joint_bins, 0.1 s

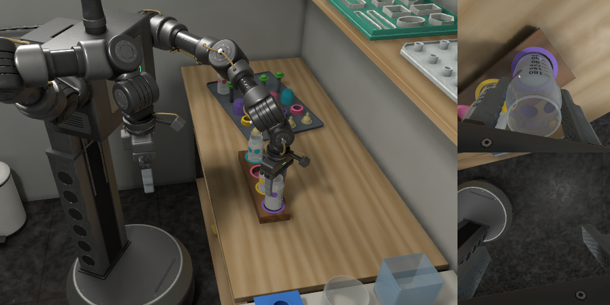R joints 155 48 -135 126 -74 37 -55, 394 -361 1179, 0 1 -100, 53 -85 0, 110. L joints 93 -18 -129 38 -66 33 -49, 626 -12 911, 0 1 -100, -35 -94 0, 56. Torso joints 761. Base. Camera 851 -1063 1855, -27 75 -61, 94 34 1

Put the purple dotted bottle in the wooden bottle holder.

128 128 128 128 128 128 128 255 125 127 126 126 130 128 128 120 128 128 128 128
